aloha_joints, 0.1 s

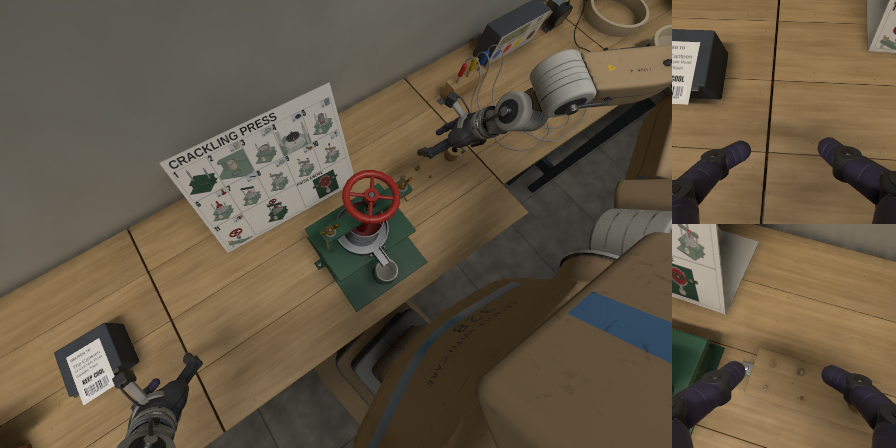R joints 125 73 -123 134 -65 -18 -129, 391 -375 201, 50 4 -87, 9 -100 0, 60, tips 0 -39 146, 0 38 147. L joints 123 71 -121 134 -66 -18 -126, 393 369 201, 50 -4 -87, -7 -100 0, 52, tips 0 35 146, 0 -34 147. Torso joints 512. Base. Camera 232 109 855, 24 -24 -94, -69 -73 1
[2.141, 1.237, -2.110, 2.330, -1.145, -0.317, -2.193, 0.41, 0.000, 0.035, 0.146, 0.000, -0.034, 0.147, 2.178, 1.272, -2.144, 2.330, -1.132, -0.306, -2.245, 0.47, 0.000, -0.039, 0.146, 0.000, 0.038, 0.147, 0.512, 0.000, 0.000, 0.000]

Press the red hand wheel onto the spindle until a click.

[2.141, 1.237, -2.110, 2.330, -1.145, -0.317, -2.194, 0.42, 0.000, 0.035, 0.146, 0.000, -0.035, 0.147, 2.178, 1.266, -2.142, 2.333, -1.133, -0.306, -2.235, 0.48, 0.000, -0.038, 0.146, 0.000, 0.038, 0.147, 0.512, 0.000, 0.000, 0.000]
